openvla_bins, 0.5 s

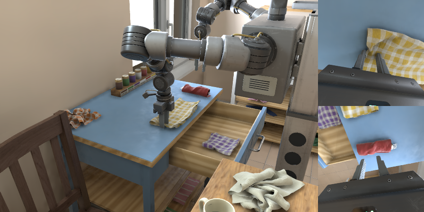R 229 -207 1544, 0 91 43, -87 -21 45, 32. L 24 78 1268, 2 89 46, 49 -40 77, 31. Base. Camera 1385, -1 -90 -43

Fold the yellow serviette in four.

128 128 128 128 128 128 75 130 126 132 127 128 128 36 128 128 128
